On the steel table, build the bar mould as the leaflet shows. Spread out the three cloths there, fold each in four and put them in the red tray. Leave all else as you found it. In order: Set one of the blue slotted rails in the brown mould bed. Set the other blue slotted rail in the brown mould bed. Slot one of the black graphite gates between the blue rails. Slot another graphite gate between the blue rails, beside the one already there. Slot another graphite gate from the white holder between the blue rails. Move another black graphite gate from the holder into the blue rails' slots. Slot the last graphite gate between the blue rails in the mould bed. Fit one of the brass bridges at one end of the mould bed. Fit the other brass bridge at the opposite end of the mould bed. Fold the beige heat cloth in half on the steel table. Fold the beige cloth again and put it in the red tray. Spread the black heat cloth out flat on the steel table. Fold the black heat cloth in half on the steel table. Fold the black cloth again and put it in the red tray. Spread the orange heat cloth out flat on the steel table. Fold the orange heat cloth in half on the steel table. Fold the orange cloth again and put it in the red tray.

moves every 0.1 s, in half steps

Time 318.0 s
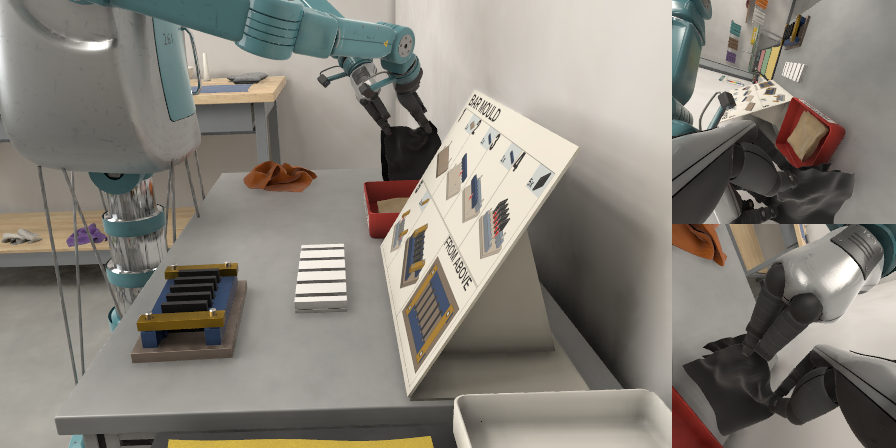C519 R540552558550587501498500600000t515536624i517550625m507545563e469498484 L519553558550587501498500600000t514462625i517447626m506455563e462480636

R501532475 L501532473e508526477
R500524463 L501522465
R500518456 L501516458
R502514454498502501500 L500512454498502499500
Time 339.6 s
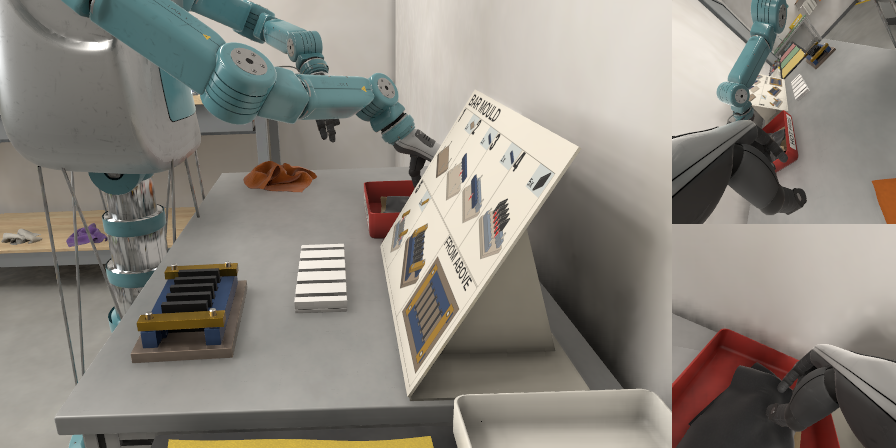C519 R539579517504599513595500467011t515528625i515565625m506544574e458518471 L488558571516599495468510594028t515482624i515423625m506457574e439498657

R500518500 L493500506498502501500
R500512500
R500508500 L497500503
hold
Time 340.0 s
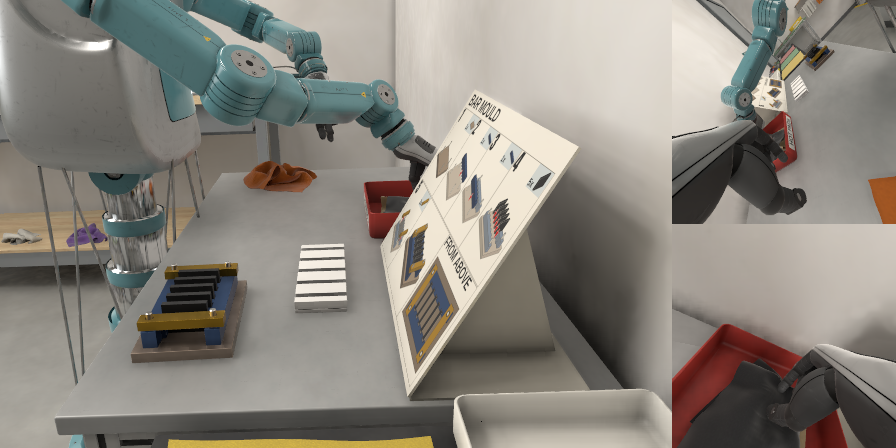C519 R539582517504599513595500467011t515528625i515565625m506544574e458519473 L487558572515599494468510594028t515482624i515423625m506457574e438498658

hold
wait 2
R500500500500498500500
R501500502
R502500506500498500500
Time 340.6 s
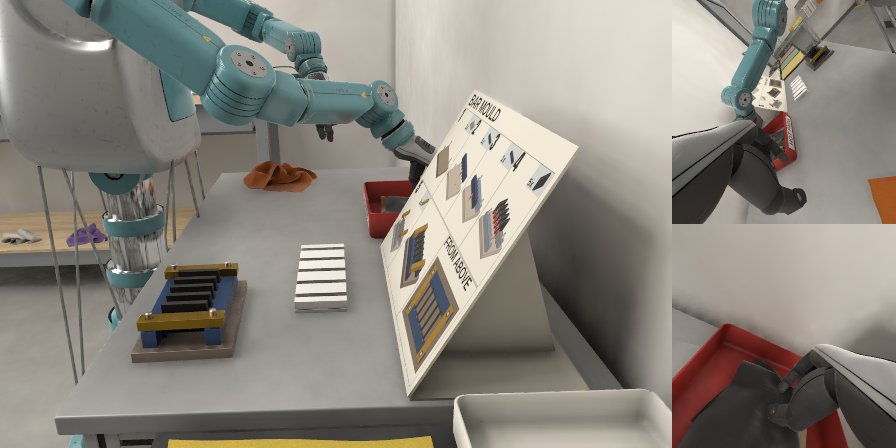C519 R539582517504599513595500468011t515528625i515565625m506544574e458519472 L487558572515599494468510594028t515482624i515423625m506457574e438498658

R501500510500496500500
R501500512500496500500
R501500512500496500500
R501500512500496500500
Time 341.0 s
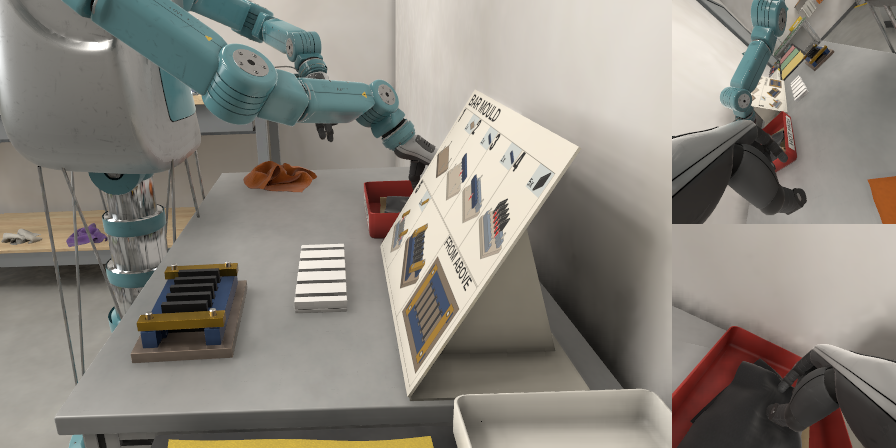C519 R539582520504599513596500471011t515528625i515565625m506544574e458519474 L487558572515599494468510594028t515482624i515423625m506457574e438498658

R501500512500496500500
R503500512502496499500
R503500512502496499500
R501500512500496500500
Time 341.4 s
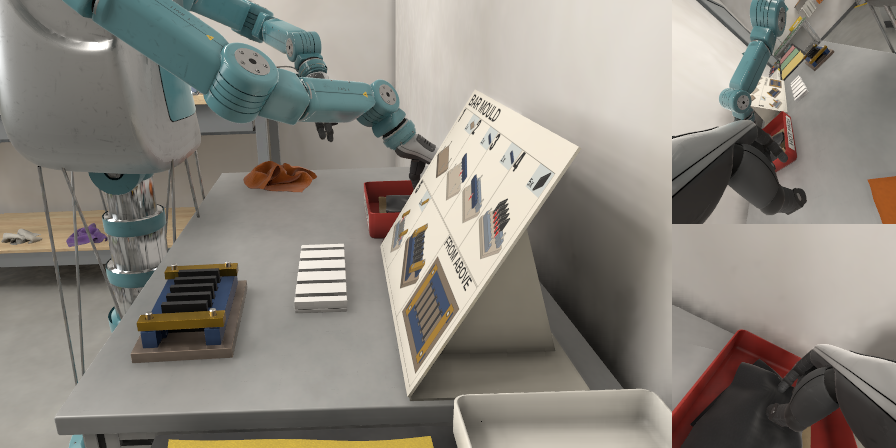C519 R539582522503599514596500474011t515528625i515565625m506544574e458519476 L487558572515599494468510594028t515482624i515423625m506457574e438498658

R501500512500496500500
R501500510500496500500
R502500506
R501500504500498500500
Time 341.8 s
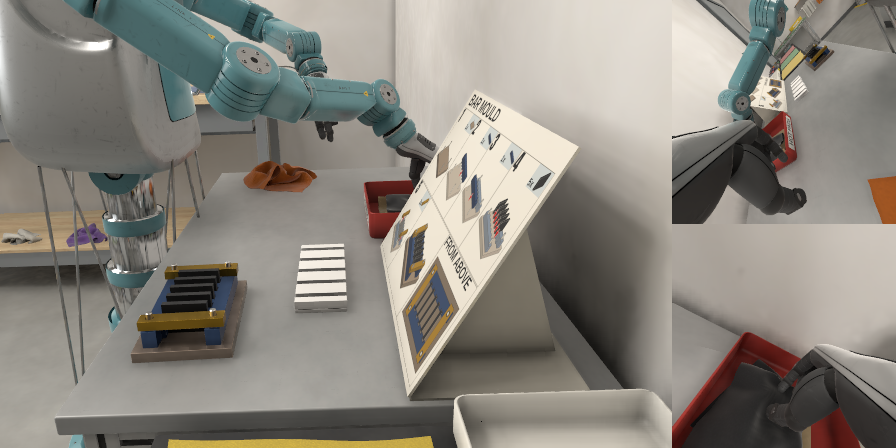C519 R540582524503599514597500476011t515528625i515565625m506544574e459518477 L487558572515599494468510594028t515482624i515423625m506457574e438498658

hold
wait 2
R499498498t500495500i500504500
R499494498t500490500i500510500
R499488498
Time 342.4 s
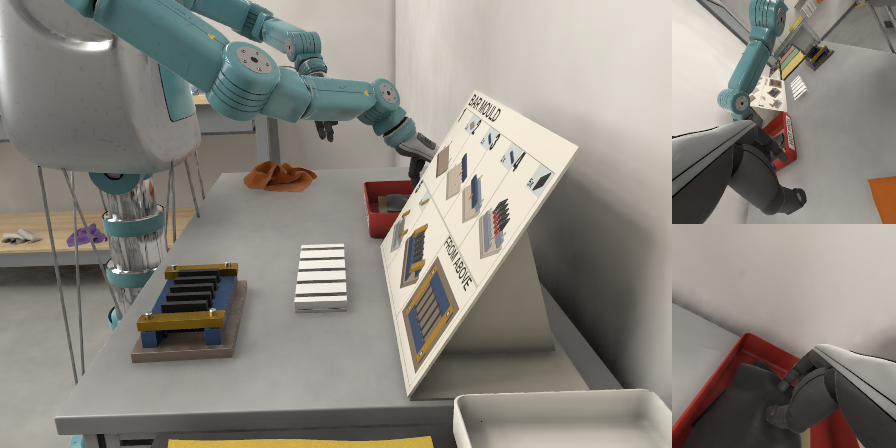C519 R540581524503599514597500477016t515524625i515569625m506544574e459518477 L487558572515599494468510594028t515482624i515423625m506457574e438498658

R500480500
R500476500
R500474500500498500500
R498474499e506488484
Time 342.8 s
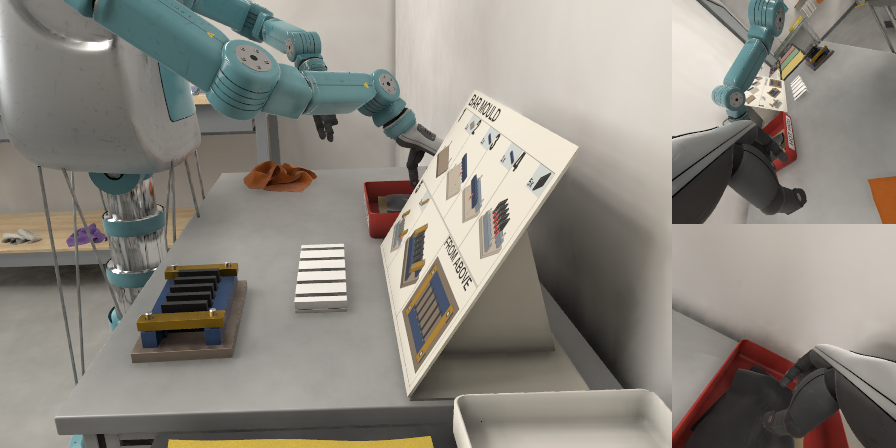C519 R539576524503599514597500477025t515519625i515575625m506544574e459517475 L487558572515599494468510594028t515482624i515423625m506457574e438498658

R495472497498496499500
R486468502496492499500
R474468505494486500500
R462464506491480498500
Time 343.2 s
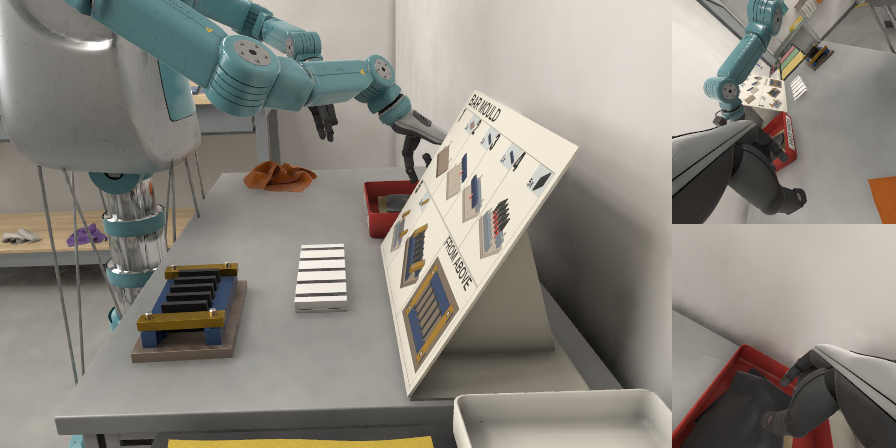C519 R537570524503599511598499483025t515519625i515575625m506544574e460516470 L487558572515599494468510594028t515482624i515423625m506457574e438498658

R452460507489476497500
R445458511489472497500
R441460512489470497500
R436468516489468499500
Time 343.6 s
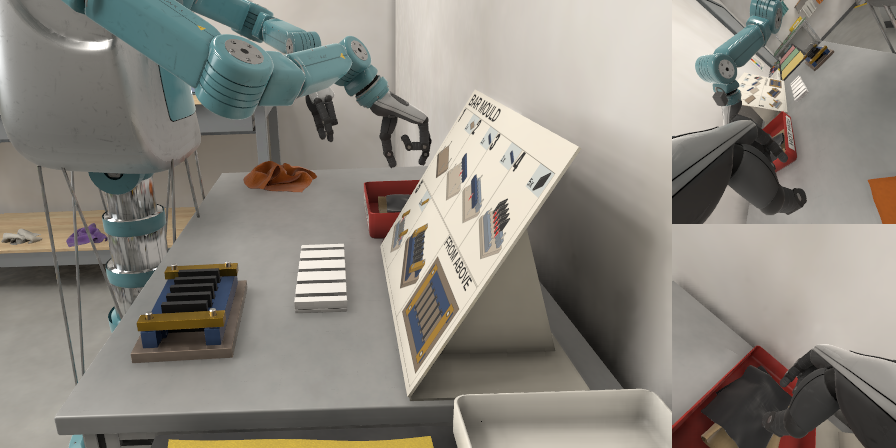C519 R525561526505600504600495502025t515519625i515575625m506544574e458515461 L487558572515599494468510594028t515482624i515423625m506457574e438498658

R432474519492468500500e497490466
R427482520495468504500
R425488523497468505500
R424492525499466504500
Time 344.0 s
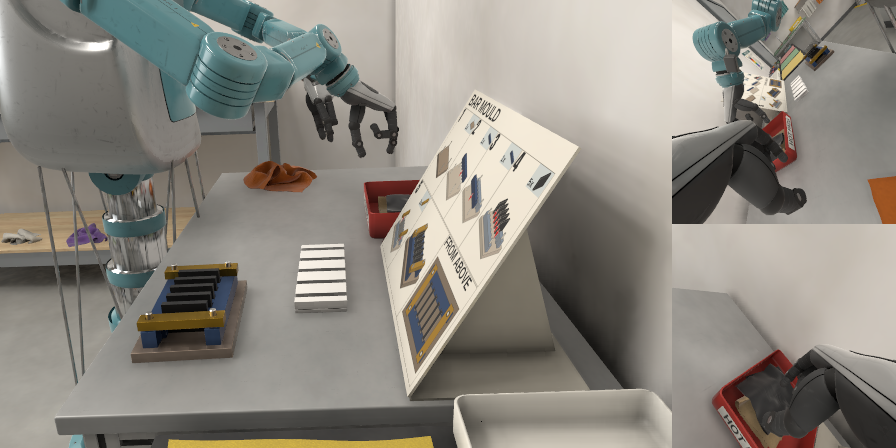C519 R510557530504600500597496526025t515519625i515575625m506544574e457514455 L487558572515599494468510594028t515482624i515423625m506457574e438498658

R424494525499466504500
R429494521499470504500
R437494519499474504500e497496490
R454496515499482504500e500494494
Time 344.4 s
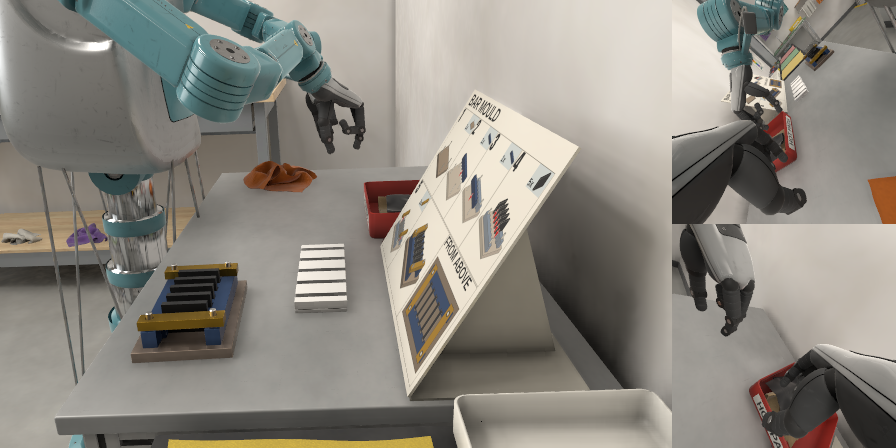C519 R495556534501600500588499547025t515519625i515575625m506544574e455514452 L487558572515599494468510594028t515482624i515423625m506457574e438498658

R472498510501488502500
R487500506
R496500501
hold
hold
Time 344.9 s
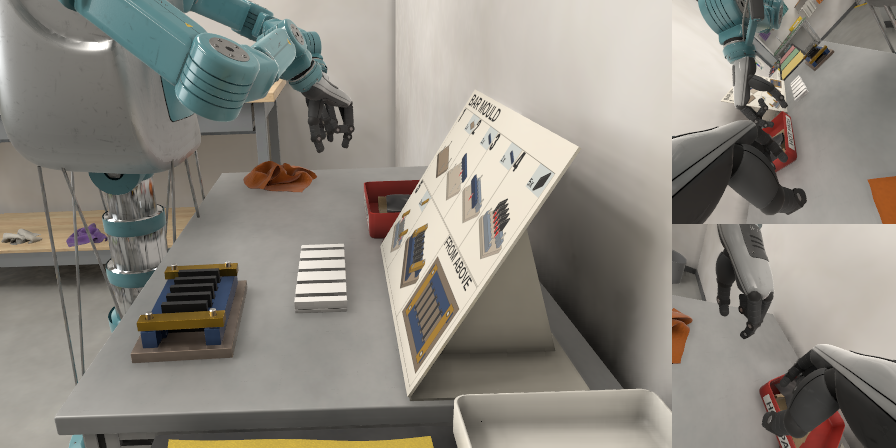C519 R491555536500600500586500551025t515519625i515575625m506544574e455514451 L487558572515599494468510594028t515482624i515423625m506457574e438498658

B495500500
B483500500
B469500500
L494496500499500498500 B460500500
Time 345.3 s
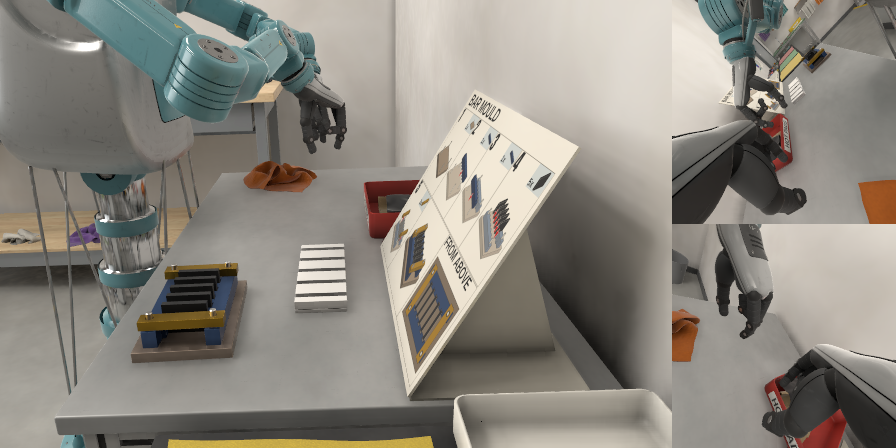C519 R485556536500600500586500551025t515519625i515575625m506544574e448514451 L480558572515599494468510594028t515482624i515423625m506457574e431498658

B460500500
B470500500
B487500500
hold
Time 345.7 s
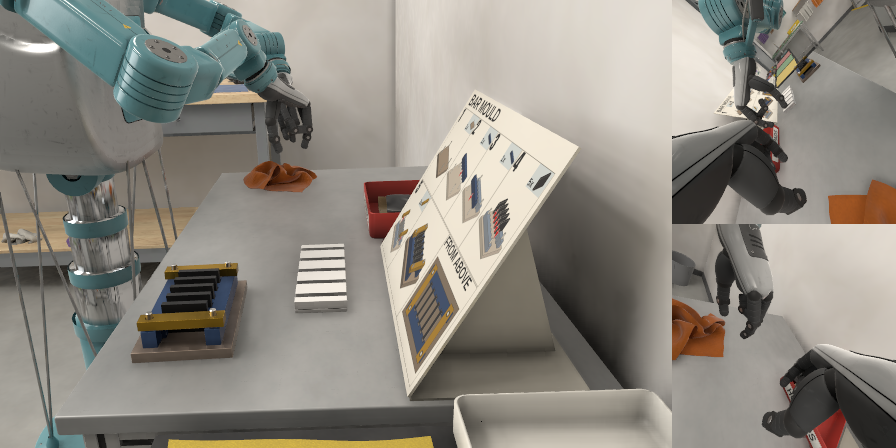C519 R471555535501600500586499551025t515519625i515575625m506544574e435514451 L466558571516599494469511594028t515482624i515423625m506457574e418498658

hold
hold
hold
hold
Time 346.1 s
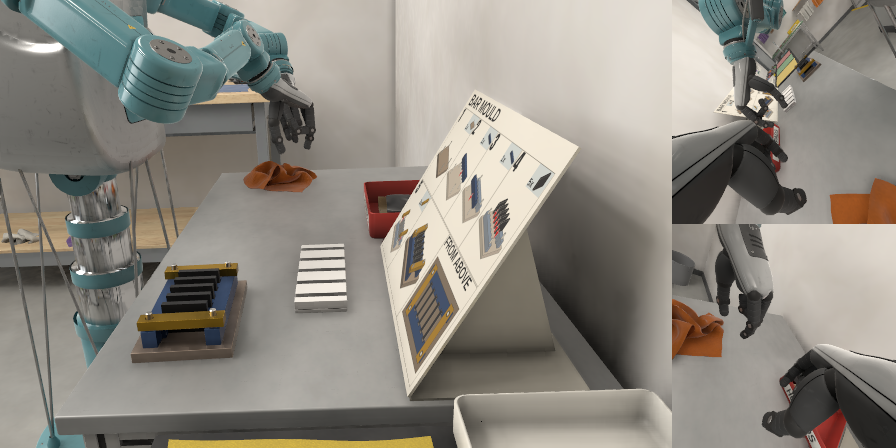C519 R472555535500600500586500551025t515519625i515575625m506544574e436514451 L467558572516599494468511594028t515482624i515423625m506457574e418498658

hold
R500502506t501504500i500497500 L502502506501496502500t500498500i500502500
R497504513t501506500i500495500 L501502510501492502500
R497508526t500505500 L501504520499484504500t501488498i501512498m500500498
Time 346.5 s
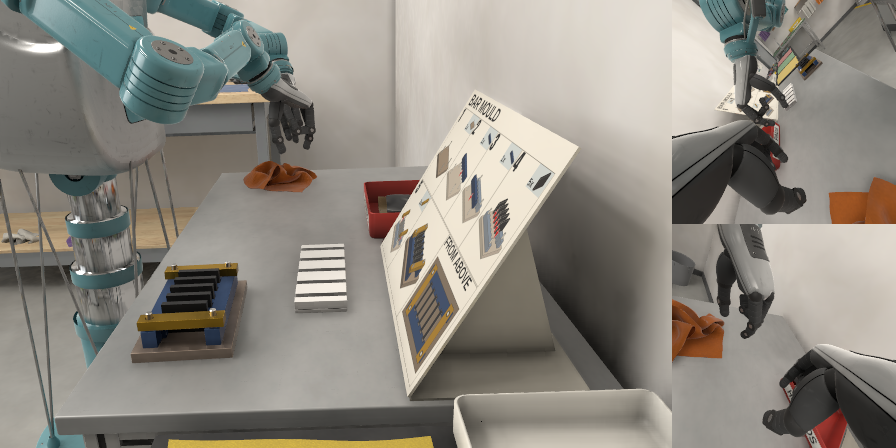C519 R472556537500600500586500551021t515522625i515573625m506543574e436514452 L468558572515599495466510593026t515481624i515425625m506457574e418498658

R497512536500498500500 L502508531499476504500t500497500i500503500m499500500
R496514545t500509498i500491498m500500498 L504510538500472506500t500491499i500508499m500500499
R495514549500498500500t500502500i500498500m500500501 L505510540500468508500t499504501i499497501m500500501
R495516551500498500500t500499500m500500501 L503510543500466508500
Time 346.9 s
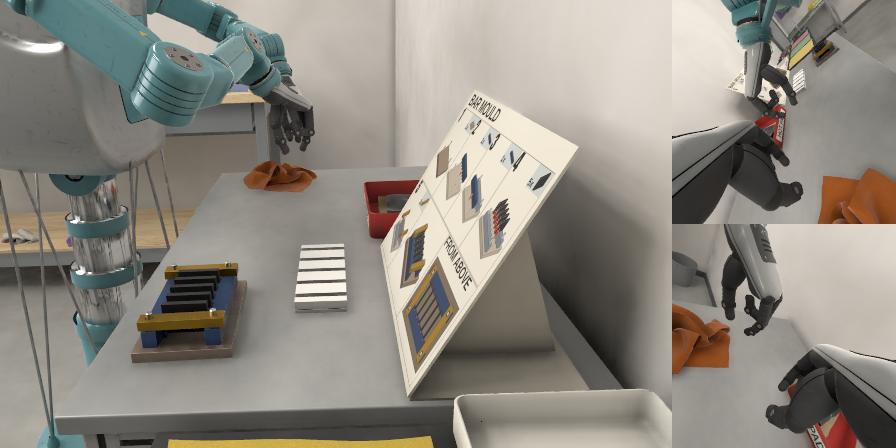C519 R471559545500600500585500552011t515528624i515566624m506543573e437517460 L468560580511599497448508585015t515474624i516432625m506457573e413498661

R495518551500498500500i500503501 L503510543500466508500
R495518551500498500500 L503510543500468508500t500502500
R495516551500498500500 L505510542502468508500i500499500
R495518551500498500500e504504546 L505512542502468508500
